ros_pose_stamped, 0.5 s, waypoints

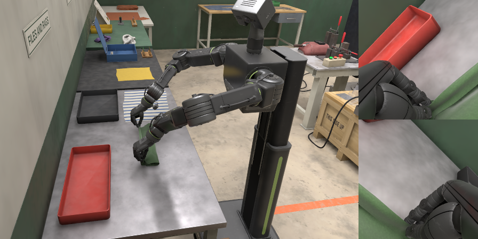R 538 -213 32, -1 0 -100, 100 -2 -1, 0, tips 13 33 105, 21 41 105, 6 43 106, -9 36 47, -18 35 43. L 542 78 31, -1 0 -100, -100 2 1, 0, tips 13 -32 105, 20 -41 105, 4 -40 106, -9 -36 47, -18 -35 43. Base. Camera 596 1143 822, -17 -85 -49, -98 19 3
right_pose: {position: {x: 0.5379, y: -0.2133, z: 0.0322}, orientation: {x: -0.715, y: -0.699, z: 0.005, w: 0.002}}
right_gripper: {position: 0.0000}
right_thumb: {thumb_x: 0.0128, thumb_y: 0.0328, thumb_z: 0.1053}
right_index: {index_x: 0.0215, index_y: 0.0411, index_z: 0.1052}
right_middle: {middle_x: 0.0057, middle_y: 0.0430, middle_z: 0.1058}
right_ring: {ring_x: -0.0088, ring_y: 0.0358, ring_z: 0.0466}
right_little: {little_x: -0.0183, little_y: 0.0349, little_z: 0.0427}
left_pose: {position: {x: 0.5416, y: 0.0778, z: 0.0315}, orientation: {x: 0.702, y: -0.713, z: -0.003, w: 0.004}}
left_gripper: {position: 0.0000}
left_thumb: {thumb_x: 0.0134, thumb_y: -0.0316, thumb_z: 0.1052}
left_index: {index_x: 0.0196, index_y: -0.0414, index_z: 0.1054}
left_middle: {middle_x: 0.0040, middle_y: -0.0404, middle_z: 0.1058}
left_ring: {ring_x: -0.0089, ring_y: -0.0359, ring_z: 0.0470}
left_little: {little_x: -0.0184, little_y: -0.0353, little_z: 0.0430}
base: {forward: 0.0000, left: 0.0000, turn_left: 0.000}

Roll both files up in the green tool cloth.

right_pose: {position: {x: 0.5375, y: -0.2140, z: 0.0174}, orientation: {x: -0.715, y: -0.700, z: 0.002, w: 0.000}}
right_thumb: {thumb_x: 0.0140, thumb_y: 0.0470, thumb_z: 0.1002}
right_index: {index_x: 0.0183, index_y: 0.0341, index_z: 0.1023}
right_middle: {middle_x: 0.0047, middle_y: 0.0356, middle_z: 0.1018}
right_ring: {ring_x: -0.0086, ring_y: 0.0356, ring_z: 0.0467}
right_little: {little_x: -0.0178, little_y: 0.0345, little_z: 0.0431}
left_pose: {position: {x: 0.5408, y: 0.0784, z: 0.0175}, orientation: {x: 0.701, y: -0.713, z: 0.000, w: 0.002}}
left_thumb: {thumb_x: 0.0141, thumb_y: -0.0464, thumb_z: 0.1002}
left_index: {index_x: 0.0177, index_y: -0.0346, index_z: 0.1030}
left_middle: {middle_x: 0.0042, middle_y: -0.0338, middle_z: 0.1024}
left_ring: {ring_x: -0.0086, ring_y: -0.0356, ring_z: 0.0470}
left_little: {little_x: -0.0179, little_y: -0.0349, little_z: 0.0430}
base: {forward: 0.0001, left: 0.0002, turn_left: 0.000}
